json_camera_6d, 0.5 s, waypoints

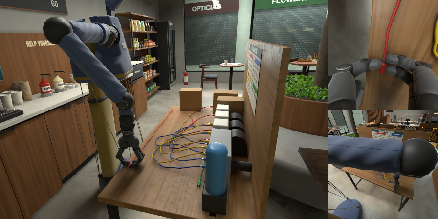R -181 300 1080, 3 96 28, 98 2 -18, 7, tips 0 -15 157, 15 14 159, -15 15 159. Base. Camera 637, -5 -94 -34
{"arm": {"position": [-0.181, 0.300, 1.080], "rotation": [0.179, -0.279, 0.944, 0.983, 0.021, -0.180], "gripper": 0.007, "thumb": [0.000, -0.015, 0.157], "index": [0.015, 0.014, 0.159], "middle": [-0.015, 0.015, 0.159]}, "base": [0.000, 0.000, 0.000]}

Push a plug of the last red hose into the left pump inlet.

{"arm": {"position": [-0.183, 0.273, 1.071], "rotation": [0.177, -0.276, 0.945, 0.984, 0.023, -0.178], "gripper": 0.000, "thumb": [0.000, -0.006, 0.153], "index": [0.015, 0.006, 0.156], "middle": [-0.015, 0.006, 0.155]}, "base": [0.000, 0.000, 0.000]}
